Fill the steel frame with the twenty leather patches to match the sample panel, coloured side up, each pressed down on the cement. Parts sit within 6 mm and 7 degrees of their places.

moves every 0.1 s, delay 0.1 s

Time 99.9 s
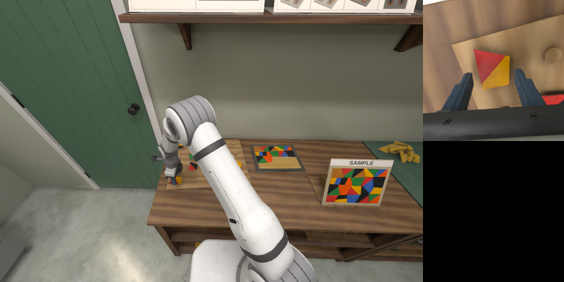C544 R453689372501600500511500599056e488559326

R501513500500500500486
R500511500
hold
R500500500
hold
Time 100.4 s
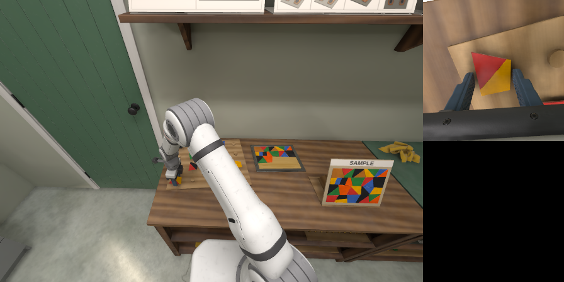C544 R453693372501600500511500599047e487561328

hold
R500498500
R500488500500500500496
R500478500
R500482500
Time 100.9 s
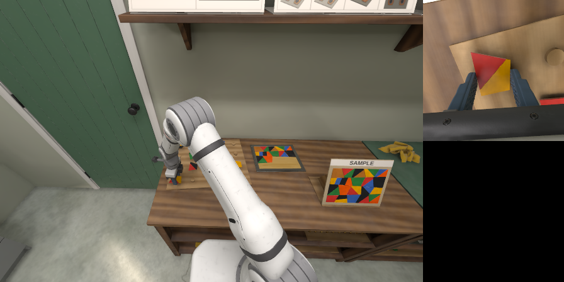C544 R453690372500600500511499599045e487560327

hold
hold
hold
R515500503
R531500508
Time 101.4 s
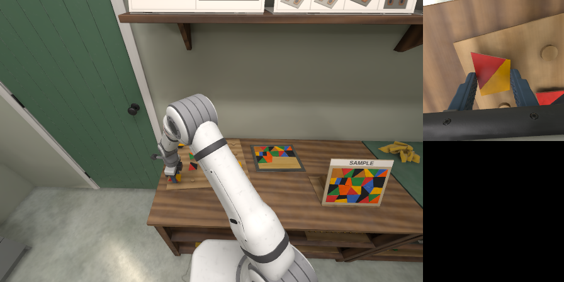C544 R453687372501600500511500599045e489557326

R548499513501499501500
R558499515501498500500
R563500516
R564500516501499499500
R564499516501499500500
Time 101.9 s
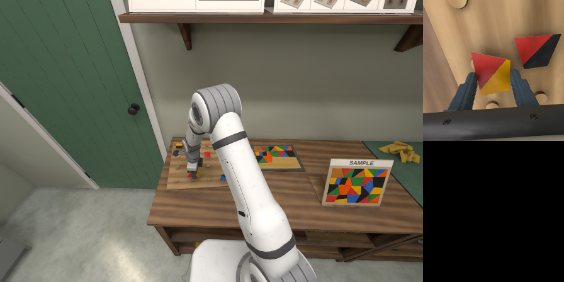C544 R481687379500600501509499600045e502553331

R564499516501499500500
R564500516501499499500
R563500517501498499500
R563500516
R564500516501499499500
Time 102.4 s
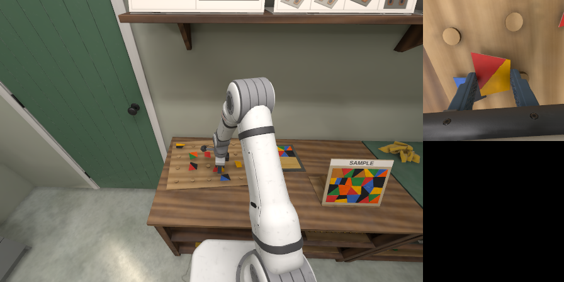C544 R515687388500600502506498600045e522551336

R564500517501499499500
R564500517501498500500
R564500516
R564500516501499499500
R563500516501499499500
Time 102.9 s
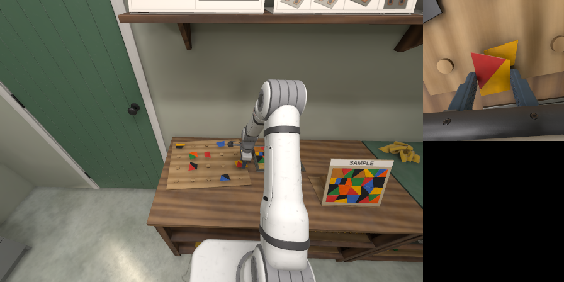C544 R549687396499600503504497600045e543554340

R563500516501499499500
R563500516501499500500
R563500517501498500500
R564500517
R562502516501499499500
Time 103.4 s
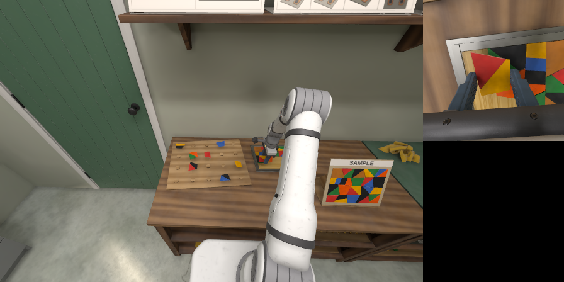C544 R583687404499600505501495600045e562560342

R552510513501499499500
R538518509501499499500
R520519505
R507514502
R500507500
